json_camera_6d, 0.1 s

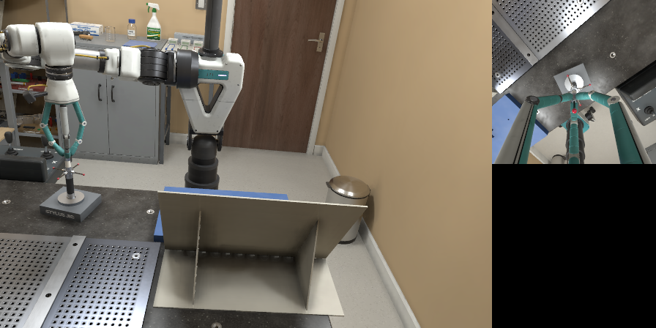R -473 -30 1070, -11 89 45, -42 -45 79, 7, tips 0 -9 200, 9 5 199, -8 5 200. Base. Camera 680, 11 -89 -45
{"arm": {"position": [-0.473, -0.030, 1.070], "rotation": [-0.900, 0.100, -0.425, -0.421, -0.453, 0.786], "gripper": 0.007, "thumb": [0.000, -0.009, 0.200], "index": [0.009, 0.005, 0.199], "middle": [-0.008, 0.005, 0.200]}, "base": [0.000, 0.000, 0.000]}

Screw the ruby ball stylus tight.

{"arm": {"position": [-0.473, -0.031, 1.070], "rotation": [-0.973, -0.189, 0.131, 0.201, -0.424, 0.883], "gripper": 0.000, "thumb": [0.000, 0.002, 0.196], "index": [-0.004, -0.001, 0.194], "middle": [0.005, -0.005, 0.193]}, "base": [0.000, 0.000, 0.000]}
